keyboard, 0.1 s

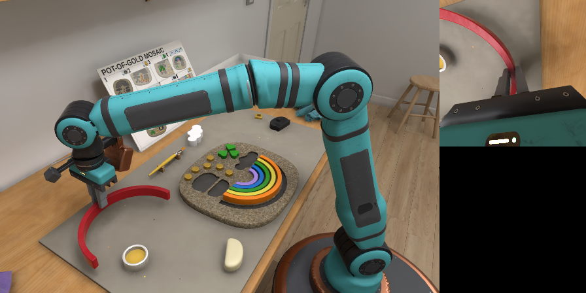R -290 576 587, -1 100 0, -85 -1 52, 13. Camera 645, 1 57 82, 100 -2 0

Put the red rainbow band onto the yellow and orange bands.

> r13 w1 x13
